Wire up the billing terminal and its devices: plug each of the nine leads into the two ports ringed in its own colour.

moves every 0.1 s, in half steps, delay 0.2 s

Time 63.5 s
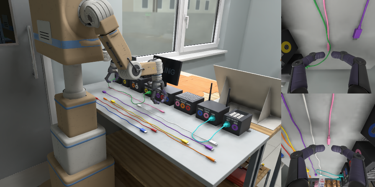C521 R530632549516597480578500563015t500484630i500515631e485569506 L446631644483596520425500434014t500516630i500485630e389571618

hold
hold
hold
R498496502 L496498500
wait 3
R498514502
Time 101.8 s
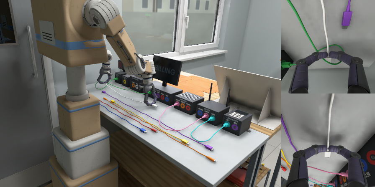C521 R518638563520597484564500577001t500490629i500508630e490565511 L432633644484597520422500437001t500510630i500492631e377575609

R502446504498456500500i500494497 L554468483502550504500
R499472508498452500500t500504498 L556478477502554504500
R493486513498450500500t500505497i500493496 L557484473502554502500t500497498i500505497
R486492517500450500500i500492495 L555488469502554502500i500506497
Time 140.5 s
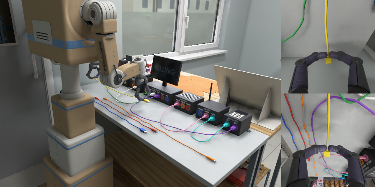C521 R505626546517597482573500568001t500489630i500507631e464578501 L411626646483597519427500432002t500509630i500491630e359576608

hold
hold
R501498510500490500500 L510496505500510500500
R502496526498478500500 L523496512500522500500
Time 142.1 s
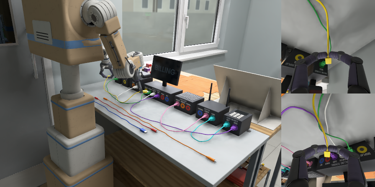C521 R500626583530595503478504597001t500489630i500506631e478570519 L442626650508596528407498536002t500510630i500491630e373571616

R477512554498452500500 L544512484500550500500
R481516550500458500500t500504498i500494497 L541518488502548500500
R490524541500464500500i500493496 L535524493502540500500
R497530534500470500500t500505497i500492495 L530528499500532500500t500497499i500505498
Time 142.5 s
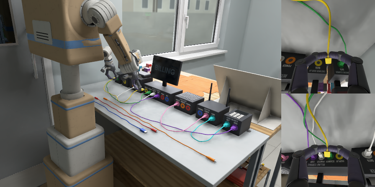C521 R495630596529595511447506584001t500489630i500506631e485564527 L451630648517596524426497567002t500510630i500491630e377568619

R504528522500480502500t500506497i500491495 L522528502500520500500t500497498
R505522514502490502500 L514522503500510500500t500496498i500506497
R505512509502496500500 L510512505i500507496
R508502505 L508502505500502498500i500506497
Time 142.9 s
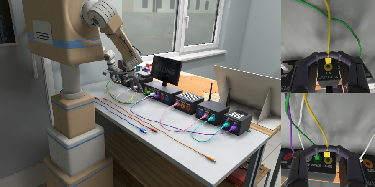C521 R496636600527595514436507577000t500489630i500506631e488559532 L456636648520596522435496576001t500509630i500491630e381564623

R506498501t500504498i500493496 L504496504t500498499i500504498
R504496500t500502499i500495498 L502496502i500503498
hold
hold
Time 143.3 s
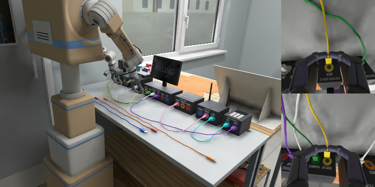C521 R498637601527595514436507576001t500489630i500506631e488558533 L457637650521595521436497577001t500509630i500491630e382563624

R498496498t500503498i500495497
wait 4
L496496500
hold
L498496498
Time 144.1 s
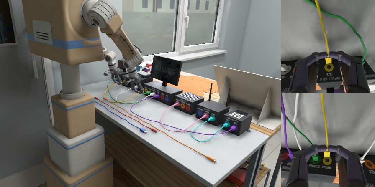C521 R498637602527595514436507577001t500489630i500506631e488558533 L457637650521595521436497577002t500509630i500491630e382563624

hold
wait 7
R500496500 L500498500502500502500
R504496504 L504498500506500505500
R505498507 L508496503507500507500
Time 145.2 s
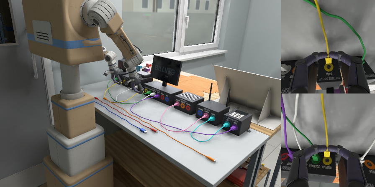C521 R498637602527595514436507577001t500489630i500506631e488558533 L457637650520596522436496577002t500509630i500491630e383563624

R508498505502500500500 L510496505506498505500
R506496505 L508496505504498502500
R506496505 L508494505
R506496505 L506496505
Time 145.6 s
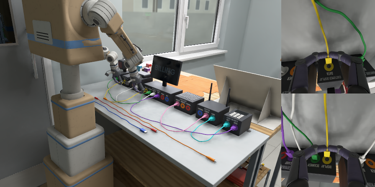C521 R499637604527595515436506577001t500489630i500506631e488557535 L459637651516595526435491576002t500509630i500491630e387561624

R508496505 L508496505
R507496507 L508496505
R508496505 L508496505
R508496503 L506496505
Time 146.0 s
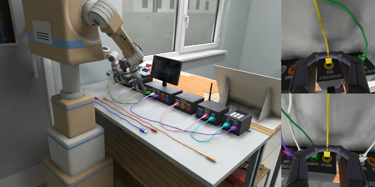C521 R501637606527595515436506577001t500489630i500506631e488555537 L461637653516595526435490576002t500509630i500491630e390559624

R508496505 L506496505
R507496507 L507496507
R509496507t500504498i500494497 L509496507t500497498i500505498
R511496507i500494496 L511494507
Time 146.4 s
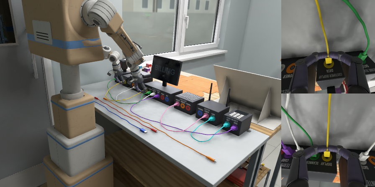C521 R503637607527595515436506577001t500489630i500506631e488554538 L462637654516595526436490576002t500509630i500491630e392557624

R513494509t500505498i500493496 L513492509t500496498i500506497
R515494509t500505497i500492495 L515494511i500507497
R498498496t500506497i500491495 L500496498500500500500t500495498i500508496
hold
